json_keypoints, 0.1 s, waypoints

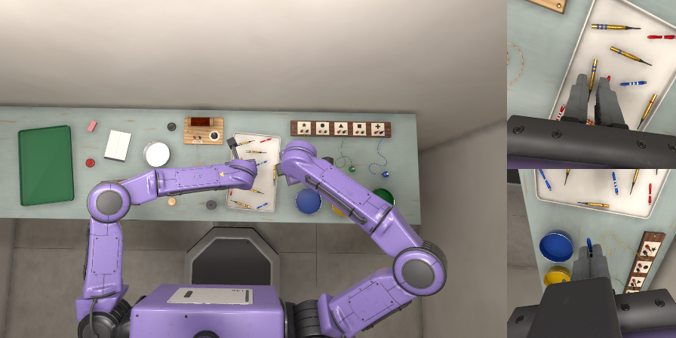R 462 -202 184, 0 0 -100, 96 27 0, 5. L 492 -54 64, 26 4 -97, 14 -99 0, 15. Base. Camera 341 -89 1169, 13 -1 -99, 2 -100 1
{"right": {"points": [462.3, -202.0, 304.2, 450.5, -205.8, 184.2, 474.5, -199.0, 184.3]}, "left": {"points": [461.2, -58.6, 179.6, 494.8, -71.3, 63.8, 489.8, -36.6, 63.8]}, "base": [0.0, 0.0, 0.000]}

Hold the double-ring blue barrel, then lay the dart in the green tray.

{"right": {"points": [462.2, -202.8, 304.1, 452.8, -204.8, 184.0, 472.3, -199.5, 184.1]}, "left": {"points": [460.3, -59.3, 169.7, 493.7, -70.3, 53.9, 489.1, -39.7, 53.8]}}
